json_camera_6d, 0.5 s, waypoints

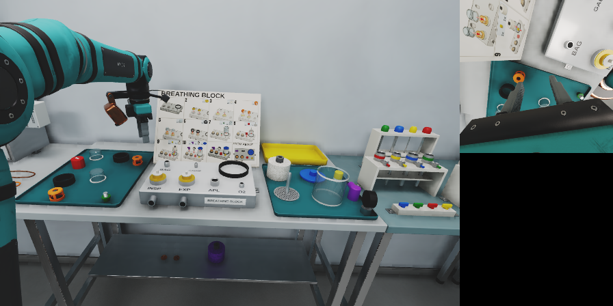R -302 -58 820, -4 91 41, 52 37 -77, 51. Camera 436, 4 -91 -41
{"arm": {"position": [-0.302, -0.058, 0.820], "rotation": [0.852, -0.182, 0.491, 0.522, 0.367, -0.770], "gripper": 0.051}}

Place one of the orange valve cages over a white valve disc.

{"arm": {"position": [-0.357, -0.009, 0.891], "rotation": [0.851, -0.181, 0.492, 0.523, 0.374, -0.766], "gripper": 0.051}}
